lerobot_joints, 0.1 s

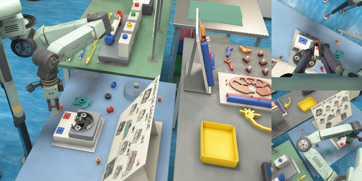R joints 24 106 75 125 68 93 42, 226 -370 109, 0 0 -100, 23 97 0, 10. Torso joints 617. Base. Camera 41 -1254 975, 41 63 -66, 86 -50 6
{"j1.pos": 23.9, "j2.pos": 106.2, "j3.pos": 74.8, "j4.pos": 124.8, "j5.pos": 68.0, "j6.pos": 92.6, "j7.pos": 42.1, "grip.pos": 9, "t1.pos": 616.9, "forward.pos": 0.0, "left.pos": 0.0, "turn_left.pos": 0.0}

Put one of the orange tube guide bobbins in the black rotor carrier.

{"j1.pos": 27.0, "j2.pos": 106.5, "j3.pos": 75.5, "j4.pos": 115.6, "j5.pos": 68.7, "j6.pos": 95.3, "j7.pos": 50.9, "grip.pos": 0, "t1.pos": 616.8, "forward.pos": -0.2, "left.pos": 0.1, "turn_left.pos": 0.0}
